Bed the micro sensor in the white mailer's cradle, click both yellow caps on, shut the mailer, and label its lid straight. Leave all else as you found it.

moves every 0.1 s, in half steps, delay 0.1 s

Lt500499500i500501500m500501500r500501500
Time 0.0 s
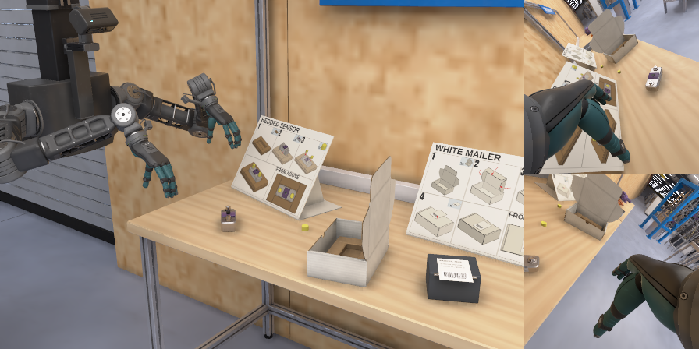C518 R429637653500600500580500440096t515488623i521606624m504606625r487607622e323614648 L465634764500600500421500561096t515512623i521394624m504394625r487393622e438638854

L503512474500498500500t500489501i500512501m500512500r500512500
L509532431500494500500i500513501
L511546399500490500500t500486501i500513501m500512500r500512500
L513550389500486500500t500494500i500505500m500505500r500505500
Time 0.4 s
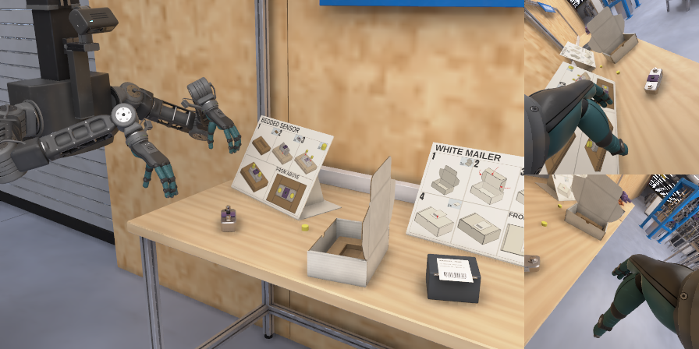C518 R429637653500600500580500440096t515488623i521606624m504606625r487607622e323614648 L466638756500600500419500559082t515502624i521406625m504405625r487404622e439640849

L513550391500480498500t500494500i500504500m500505500r500505500
L513550393500476498500t500496500i500501500m500501500r500504500
L511550391500470498500t500484500i500507500m500505500
L513550391498464500500t500494500i500503500m500502500
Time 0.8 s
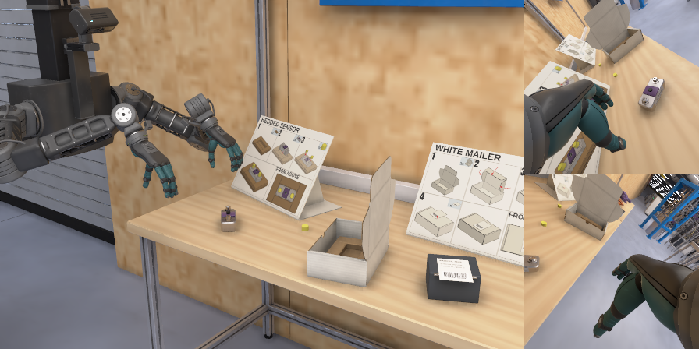C518 R429637653500600500580500440096t515488623i521606624m504606625r487607622e323614648 L469648734500600500411500546070t515495624i521411626m504409625r488410622e441645827

L513550391498458498500t501487500i500508500m500505500
L513550393500452498500t500508500i500497500m500500499
L513550393500448498500m500499500
L515550391498446500500m500498500
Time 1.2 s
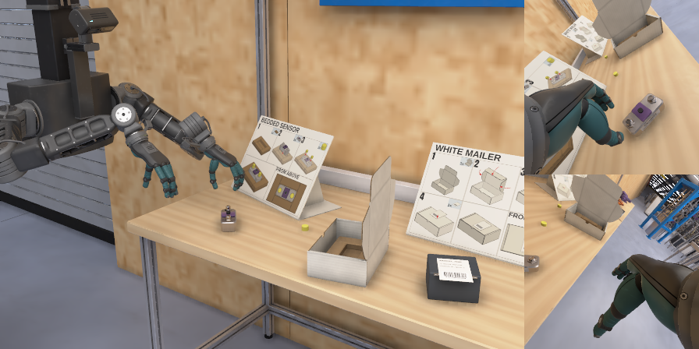C518 R429637653500600500580500440096t515488623i521606624m504606625r487607622e323614648 L471658711500600501401500517059t515487625i521415626m504413625r488411622e438646803

L510538417498458498500
L504518460500478498500
hold
hold
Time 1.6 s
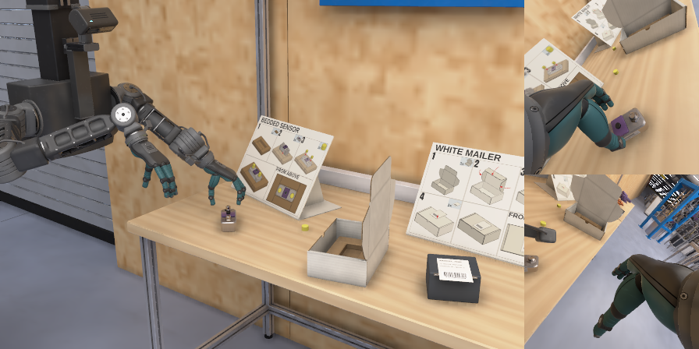C518 R429637653500600499580500440096t515488623i521606624m504606625r487607622e323614648 L472664698500600501400500493068t515494625i521412626m504411625r488411622e431642783

L502502502
hold
hold
L502516506
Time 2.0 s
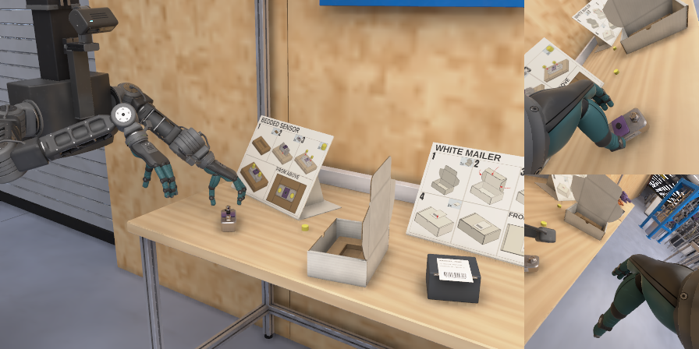C518 R429637653500600500580500440096t515488623i521606624m504606625r487607622e323614648 L473665698500600500400500493068t515494625i521412626m504411625r488411622e431642783

L505540514
L505562514e499524524
L502566510t500499500m500501500r500501500e497522520
L500550504t500495500i500504500m500505500r500505500
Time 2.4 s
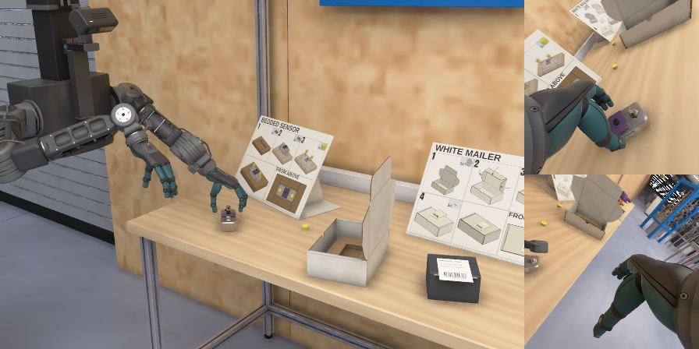C518 R429637653500600500580500440096t515488623i521606624m504606625r487607622e323614648 L473673700500600500400500493068t515494625i521412626m504411625r488411622e431645786

L500524500
Lm500505500r500505500
Lt500496500i500504500m500505500r500505500
Lt500496500i500504500m500505500r500505500
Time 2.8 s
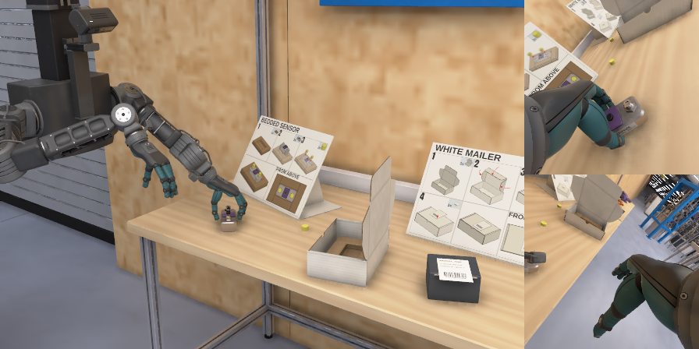C518 R429637653500600500580500440096t515488623i521606624m504606625r487607622e323614648 L473678700500600500400500493059t515490625i521416626m504417625r488416622e430648787

Lt500496500i500505500m500505500r500505500
Lt500496500i500505500m500505500r500505500
Lt500496500i500505500m500505500r500505500
Lt500496500i500505500m500499500r500502500
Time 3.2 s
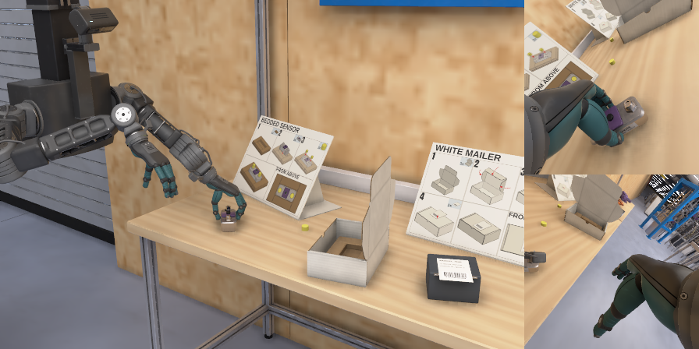C518 R429637653500600500580500440096t515488623i521606624m504606625r487607622e323614648 L474678700500600500400500493049t515485625i521421626m504422625r488422622e430648787

Lt500499500i500501500m500501500
Lt500491499i500505499m500503499r500501500
Lt501483497i500510498m500506499r500503499
Lt501478495i500513497m500507498
Lt501479496i500512498r500504499
Lt501478496i499514498m500508499
hold
L500488500
L500470500m500508498
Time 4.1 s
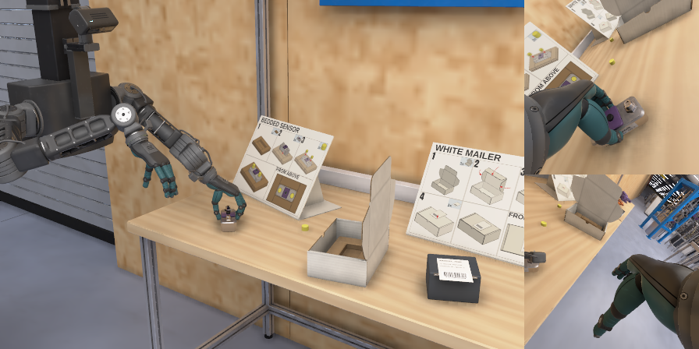C518 R429637653500600500580500440096t515488623i521606624m504606625r487607622e323614648 L474678700500600500400500493045t515483624i521424625m504423626r487423621e430648787

L492448508500506500500
L481434519498518500500
L458442542498532500500
L433466565500544500500
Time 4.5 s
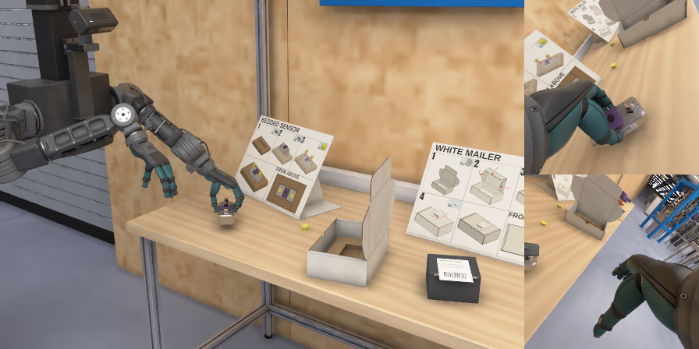C518 R429637653500600500580500440096t515488623i521606624m504606625r487607622e323614648 L471670702500600500400500499045t516483625i520424626m504424626r487424621e432647789

L418488580502544500500e513532603
L414494582502536502500e507526600
L416492580500526502500e500522588
L416492578500518502500e494520578
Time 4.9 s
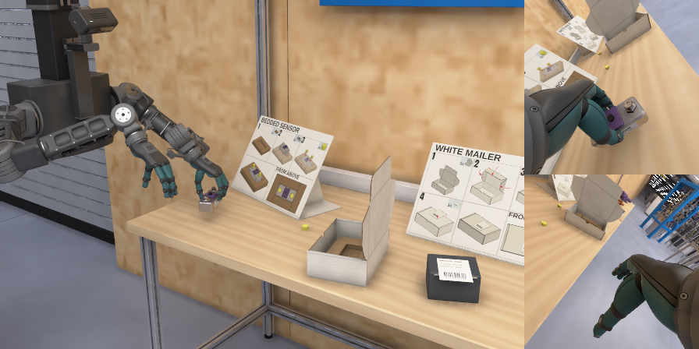C518 R429637653500600500580500440096t515488623i521606624m504606625r487607622e323614648 L456666717501600500404501527045t516483625i520424626m504424626r487424621e435653809

L437494561500510502500
L469494530t500477495
hold
hold
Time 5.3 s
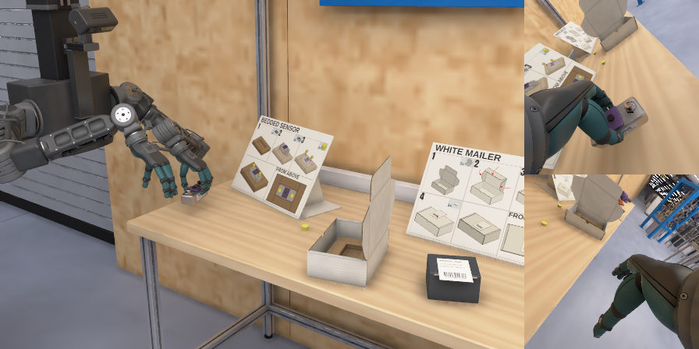C518 R429637653500600500580500440096t515488623i521606624m504606625r487607622e323614648 L443666730500600500406500535045t516484625i520424626m504424625r487424621e434656821

L502496498
hold
hold
R502494500 L500492498
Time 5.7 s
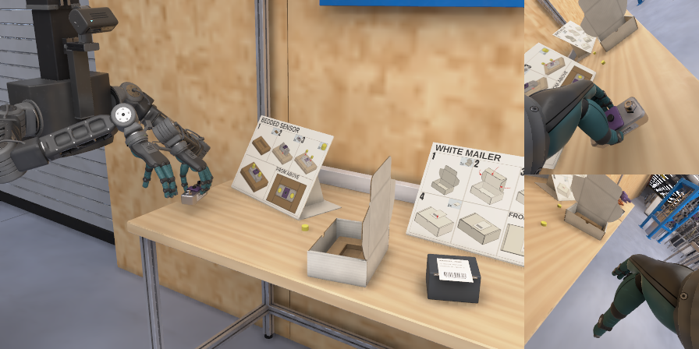C518 R429637653500600500580500440096t515488623i521606624m504606625r487607622e323614648 L444665729500600500406500535045t516484625i520424626m504424626r487424621e434656820

R502488500e500488500 L502484498e502488498
R500478500e500480500 L502476500t499477494i500512497e502476500
R500472498e498470500 L502468500e502468502
R500466498e500464500 L500462500e500462500
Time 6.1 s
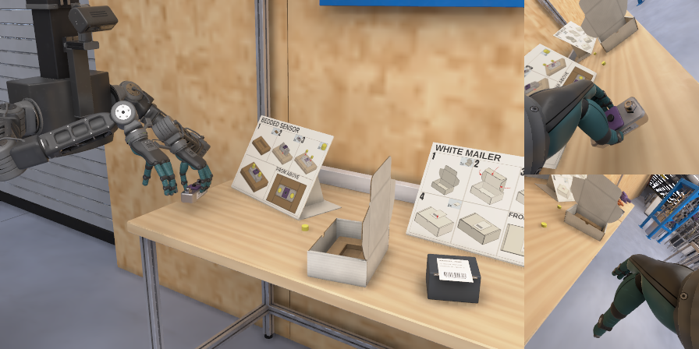C518 R429635653500600500580500440096t515488623i521606624m504606625r487607622e323612648 L444663729500600500406500535045t516483625i520424626m504424626r487424621e434653820

R502456500e500458500 L500452500e500456498
R502450500e502454500 L502446500e502452498
R502444500e502450500 L502440500e504452494
R500448500e500452500 L502446500e502454496
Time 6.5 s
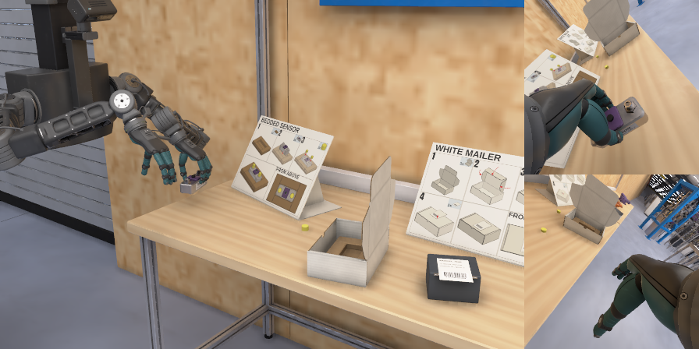C518 R429626653500600500580500440096t515488623i521606624m504606625r487607622e323603648 L444655729500600500406500535045t515483624i520424625m504424625r487424621e434645820

R500452500e500454500 L500448498500502500500e502454496
R500458500e500458500 L500454498e500456498
R500456500e500456500 L500452500e500456498
R502458500e500458500 L502454500e500456500
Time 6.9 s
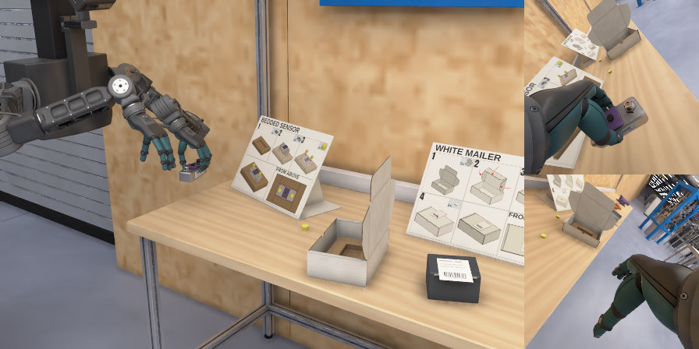C518 R429616653500600500580500440096t515488623i521606624m504606625r487607622e323594648 L444644729500600500407500536045t515483624i520424625m504424625r487424621e434636820

R502456500e500456500 L502452500e502454498
R500458500e500458500 L502454500e502456498
R500458500e500460500 L500456500e500458498
R500460498e500460500 L500458500e500458500
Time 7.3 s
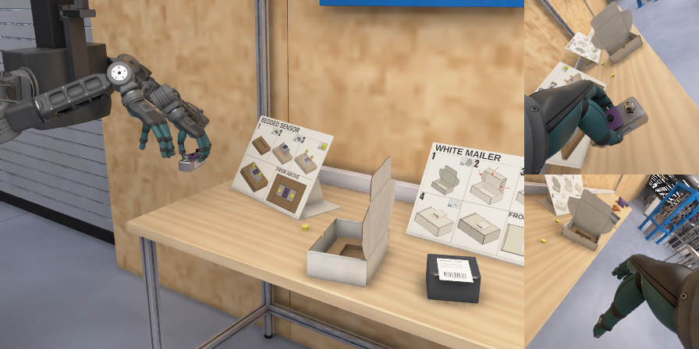C518 R429607653500600500580500440096t515488623i521606624m504606625r487607622e323585648 L444635729500600500407500536045t515483624i520424625m504424625r487424621e434627820

R502456500e500456500 L500452500e500456498
R502456500e500456500 L502452500e500454498
R500454500e500454500 L502450498e502454498
R500456500e500458500 L500452500e502456498
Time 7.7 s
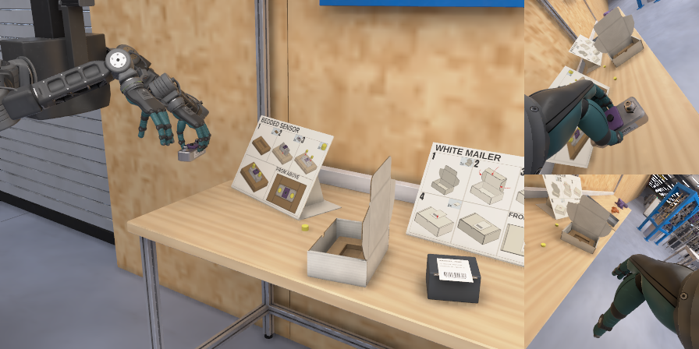C518 R429598653500600500580500440096t515488623i521606624m504606625r487607622e323576648 L444627729500600500407500536045t515483624i520424625m504424625r487424621e434618820

R500460500e500460500 L500456500e500458498
R502460500e500458500 L500456500e500456498
R500458500e500456500 L500456500e500456498
R500454498e500456500 L502450500e502456498
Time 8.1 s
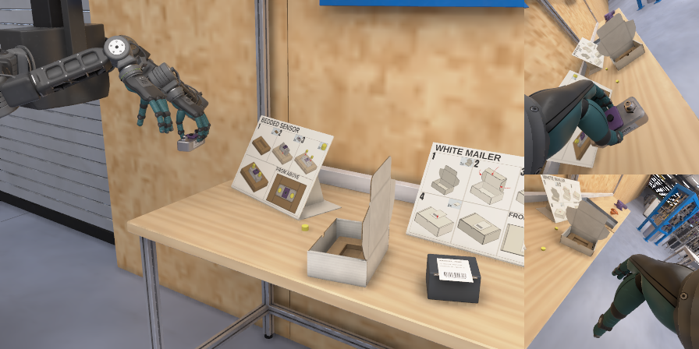C518 R429590653500600500580500440096t515488623i521606624m504606625r487607622e323568648 L444618729500600500407500536045t515483624i520424625m504424625r487424621e434610820

R500456500e500458500 L502452500e502456498
R502460500e500460500 L502454498e500456498
R502456500e500456500 L500452498e500454498
R500454500e500454500 L500452500e500454498
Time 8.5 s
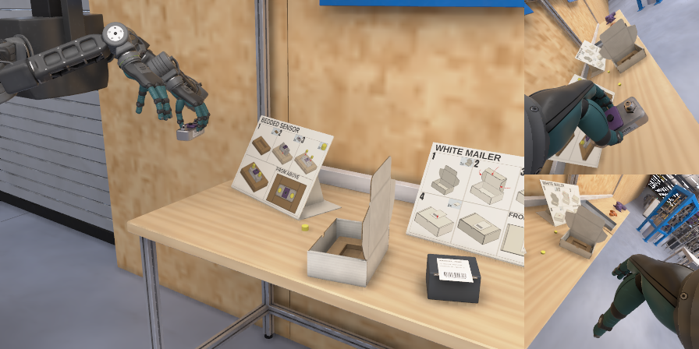C518 R429581653500600500580500440096t515488623i521606624m504606625r487607622e323559648 L444609729500600500407500536045t515483624i520424625m504424625r487424621e434601820

R500454500e500456500 L500452500e502454500
R500458500e500458500 L502454500e502456498
R500460500e500458500 L500454500e500458498
R500460498e500458500 L500456500e500458498
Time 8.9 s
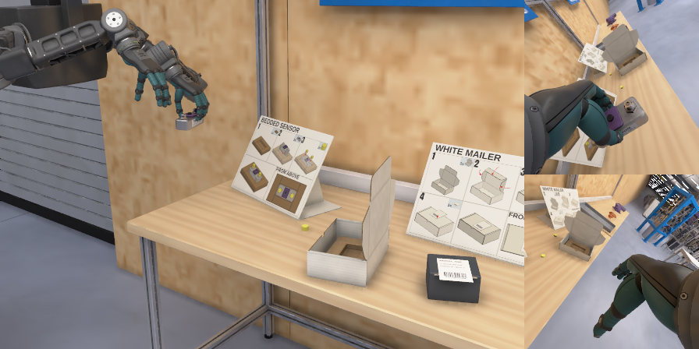C518 R429572653500600500580500440096t515488623i521606624m504606625r487607622e323550648 L444600729500600500407500536045t515483624i520424625m504424625r487424621e434592820

R500458498e500458500 L500456500e500456498
R502456500e500458500 L502454500e502456498
R502458500e500458500 L502454500e500458498
R500462500e500460500 L500458500e500458500
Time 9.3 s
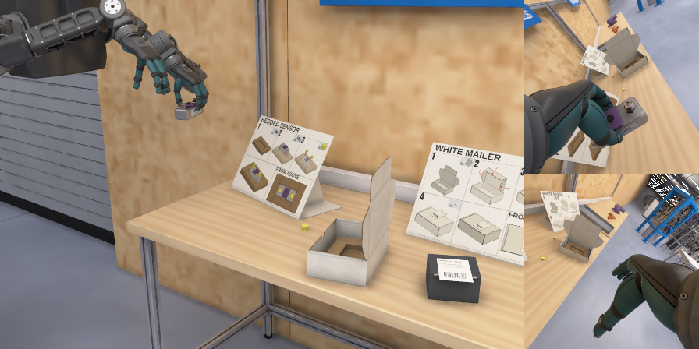C518 R429563653500600500580500440096t515488623i521606624m504606625r487607622e323541648 L444592729500600500407500536045t515483624i520424625m504424625r487424621e434583820

R500468500e498464500 L500464500e498458502
R500476500e498470500 L502472500e498466502
R502486500e500482500 L502482500e498480502
R500494500 L500490500
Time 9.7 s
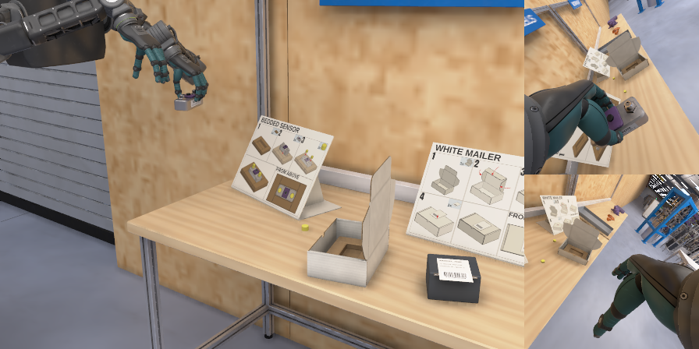C518 R429556653500600500580500440096t515488623i521606624m504606625r487607622e323534648 L444585729500600500407500536045t515483624i520424625m504424625r487424621e434575820

R500496500
hold
hold
hold
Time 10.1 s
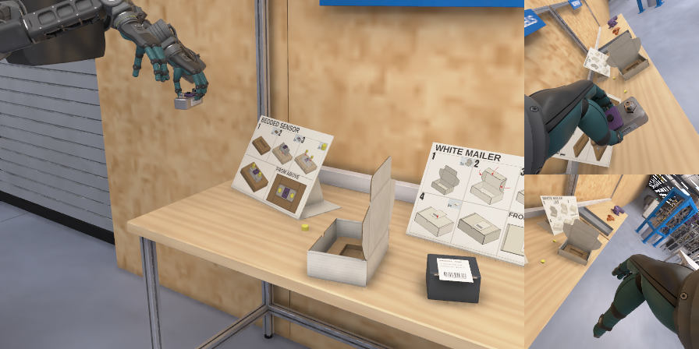C518 R429556653500600500580500440096t515488623i521606624m504606625r487607622e323533648 L444584729500600500407500536045t515483624i520424625m504424626r487424621e434574821

hold
B503500500
B510500499
B518500499
B526500499
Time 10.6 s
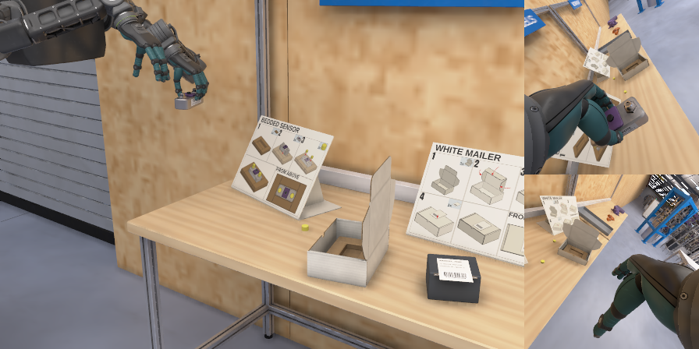C518 R430556652500600500580500440096t515488623i521606624m504606625r487607622e324533647 L445584728500600500407500536045t515484624i520424625m504424625r487424621e435574820

B533500498
B541499497
B547499497
B553500497
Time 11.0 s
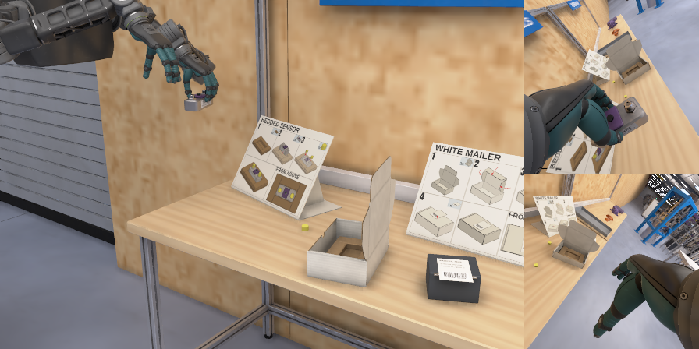C518 R439556644500600500579500439096t515488623i521606624m504606625r487607622e333533639 L454584720500600500407500537045t515483624i520424625m504424625r487424621e445574811

B559501497
B564500496
B568500496
B570500496
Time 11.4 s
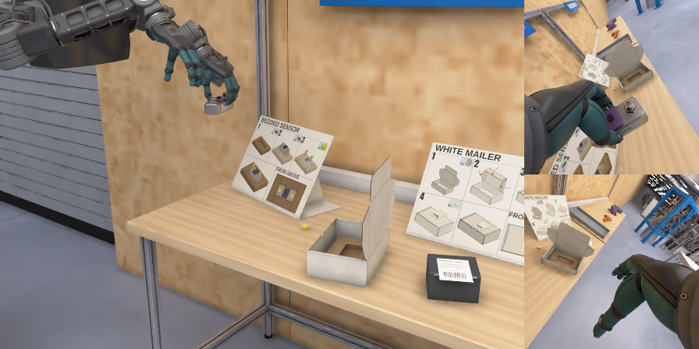C518 R457556628500600500579500438096t515488623i521606624m504606625r487607622e351533625 L473584704500600500407500537045t515483624i520424625m504424626r487424621e464574795

B573501496
B575501495
B576501495
B576501495
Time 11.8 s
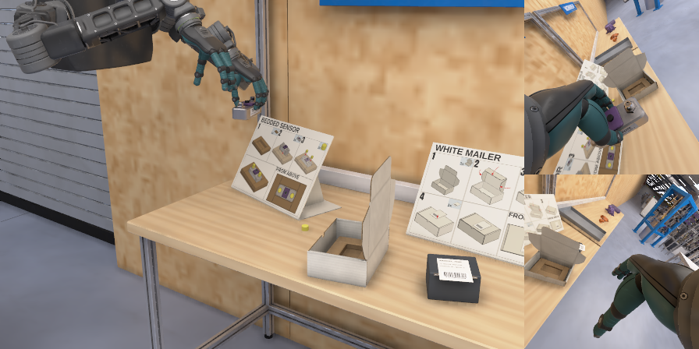C518 R479556608500600500578500437096t515488623i521606624m504606625r487607622e373533606 L496584684500600500408500539045t515483624i520424625m504424626r487424621e488574776

B575502496
B573502496
B571502496
B568502496
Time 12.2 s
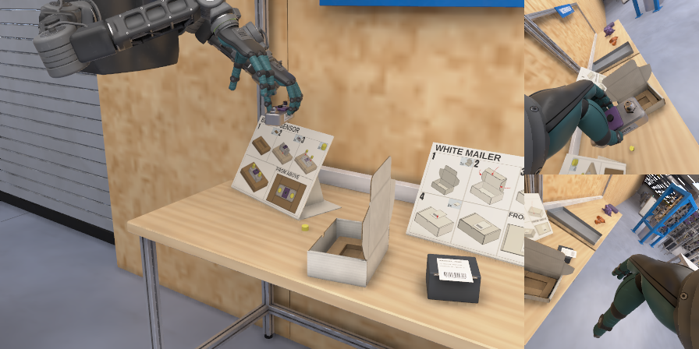C518 R502556588500600500577500436096t515488623i521606624m504606625r487607622e395533587 L519584663500600500408500540045t515483624i520424625m504424626r487424621e513574755

B564503496
B558503496
B553502497
B547501497
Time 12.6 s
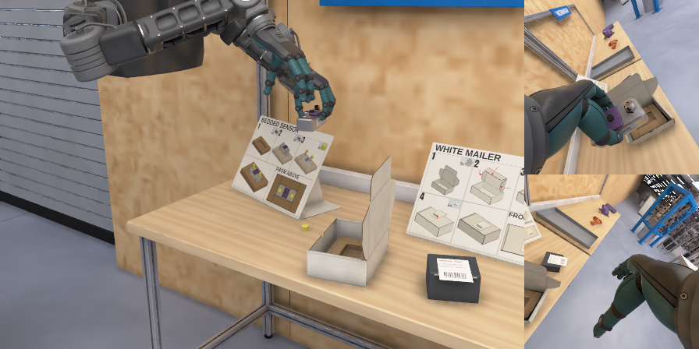C518 R521556570500600500576500436096t515488623i521606624m504606625r487607622e415533571 L540584646500600500409500541045t515483624i520424625m504424626r487424621e534574738

B541502498
B533502498
B526501498
B518501499
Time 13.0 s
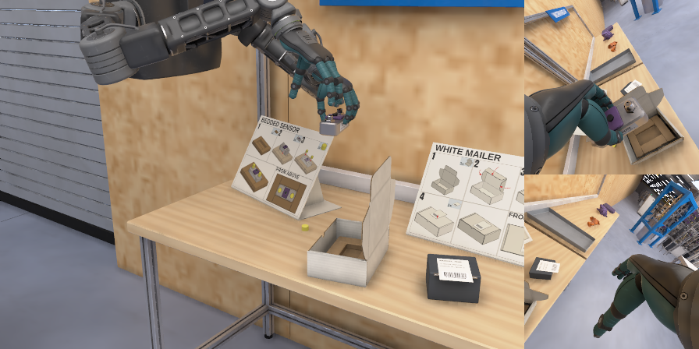C518 R534556559500600500576500435096t515488623i521606624m504606625r487607622e428533560 L553584634500600500409500541045t515483624i520424625m504424626r487424621e548574726

Lt499477495i500512498m501508497r500502500 B510501499
hold
hold
hold
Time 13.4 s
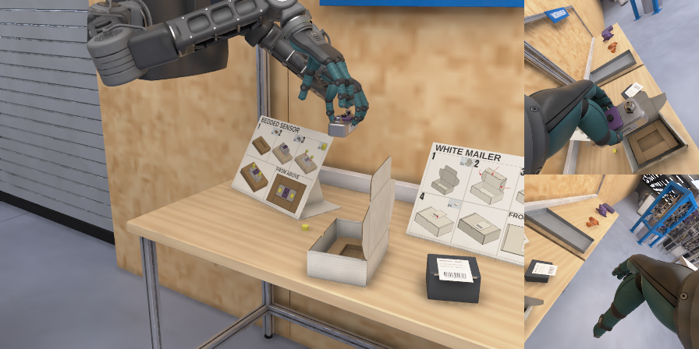C518 R537556556500600500576500435096t515488623i521606624m504606625r487607622e431533557 L557584631500600500409500542045t514483624i521424625m504424625r487424621e552574723

hold
hold
L506550498
L512604497t501478495i500512498
